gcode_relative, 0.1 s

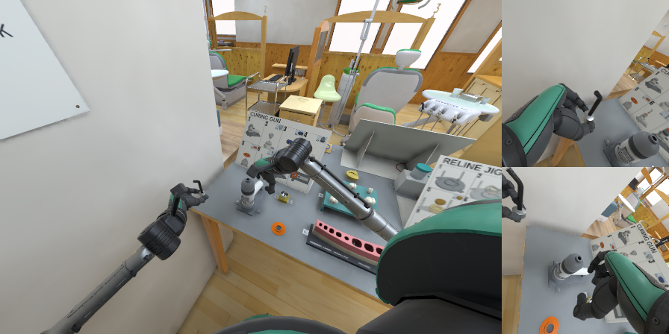R 444 -205 190, 1 -1 -100, 99 13 1, 27, tips 17 17 106, 16 76 108, 6 43 74, -9 40 66, -22 39 59. L 479 1 179, 44 -70 -57, -85 -53 -1, 9, tips 15 -30 125, 15 -65 125, 7 -45 65, -10 -42 58, -22 -41 53. Base. Head -20 40. Camera 86 -29 611, 71 -26 -65, -34 -94 0

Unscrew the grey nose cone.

T1 G91 G1 X4.5 Y2.7 Z7.7 A0.0 B-0.1 C-3.9 S27.3
T2 G91 G1 X0.0 Y0.0 Z0.0 A0.0 B0.0 C0.0 S0.0
T2 M100 (thumb) -1.5 -0.6 0.4
